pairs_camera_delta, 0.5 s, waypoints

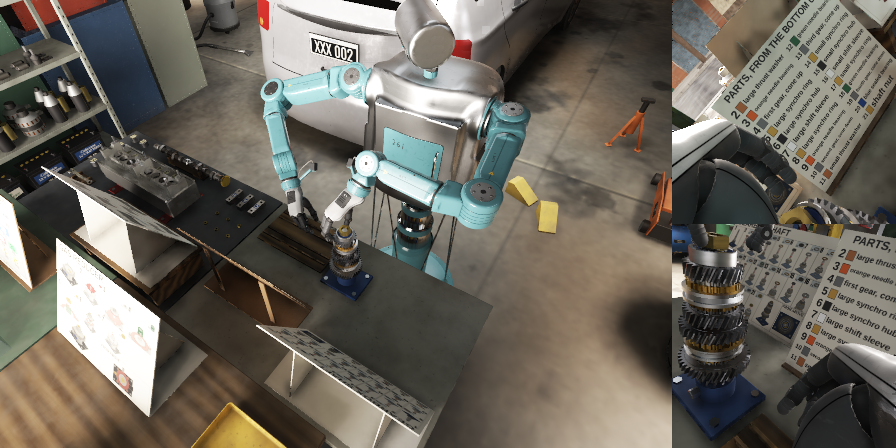R -77 2 1323, 52 66 54, -25 72 -65, 28, tips 15 17 125, 15 76 126, 6 43 74. L 8 18 1136, 4 67 74, 78 -48 40, 48, tips 22 -14 125, 24 -77 125, 6 -77 125. Base. Camera 1105, -4 -67 -74

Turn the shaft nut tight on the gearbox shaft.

R: position x=+0 y=-1 z=+0 grip=+1 thumb thumb_x=+0 thumb_y=+0 thumb_z=+0 index index_x=+0 index_y=+0 index_z=+0 middle middle_x=+0 middle_y=+0 middle_z=+0 | L: position x=+14 y=-2 z=+1 rotation rx=+0.0 ry=+0.0 rz=-0.6 grip=-1 thumb thumb_x=-8 thumb_y=-1 thumb_z=+0 index index_x=+0 index_y=+0 index_z=+0 middle middle_x=+0 middle_y=+1 middle_z=+0 | base forward=+0 left=+0 turn_left=+0.0
